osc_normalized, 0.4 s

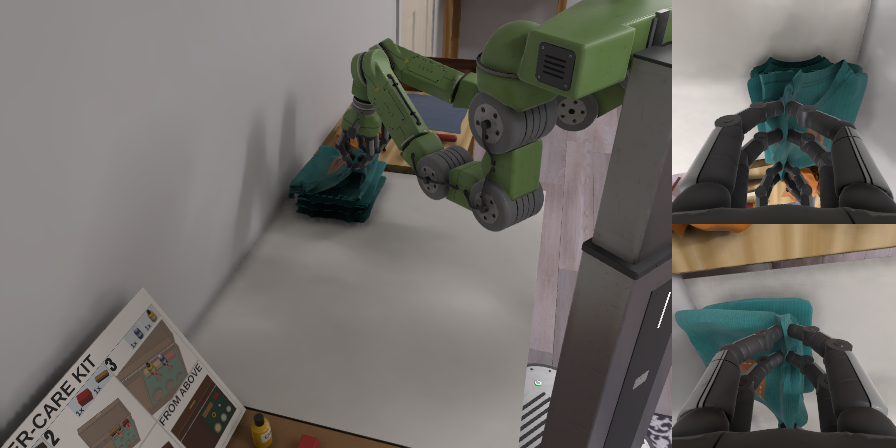R 642 93 117, 5 16 -99, -83 -55 -13, 1, tips 18 -7 146, 18 10 147, -18 8 147, -18 -7 148. L 553 209 153, 16 10 -98, 81 55 18, 0, tips 19 9 144, 18 -7 143, -18 -7 143, -18 9 144. Base. Camera -579 984 916, 70 -43 -57, -56 -83 -5

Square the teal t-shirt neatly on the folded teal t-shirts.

[0.012, 0.018, 0.033, 0.043, -0.003, -0.048, 1.00, 0.000, 0.000, 0.000, 0.000, 0.000, 0.000, 0.000, 0.000, 0.000, 0.000, 0.000, 0.000, 0.034, 0.004, 0.106, 0.026, -0.024, -0.050, 1.00, 0.000, 0.000, 0.000, 0.000, 0.000, 0.000, 0.000, 0.000, 0.000, 0.000, 0.000, 0.000, 0.000, 0.000, 0.000]
